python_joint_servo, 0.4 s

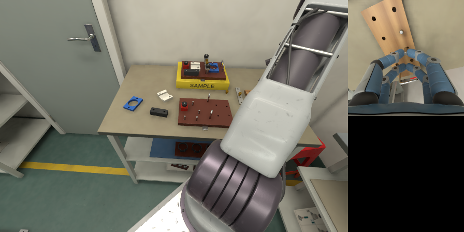R joints 76 51 72 0 56 -19, 465 -674 63, 1 0 -100, 54 -84 1, 3, tips 18 -10 147, 18 9 147, -18 6 146, -18 -6 146. Torso joints 373. Base. Camera 287 140 543, 52 -42 -74, -63 -78 0
arm.servo_j([1.327, 0.895, 1.255, 0.008, 0.985, -0.326])
arm.gripper.move(0.003)
arm.move_thumb(0.018, -0.010, 0.147)
arm.move_index(0.018, 0.009, 0.147)
arm.move_middle(-0.018, 0.006, 0.146)
arm.move_ring(-0.018, -0.006, 0.146)
torso.move(0.373)
base.move(0.000, 0.000, 0.000)

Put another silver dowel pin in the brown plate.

arm.servo_j([1.272, 0.699, 1.594, 0.009, 0.841, -0.273])
arm.gripper.move(0.000)
arm.move_thumb(0.018, -0.002, 0.143)
arm.move_index(0.018, -0.003, 0.142)
arm.move_middle(-0.018, -0.002, 0.142)
arm.move_ring(-0.018, 0.002, 0.142)
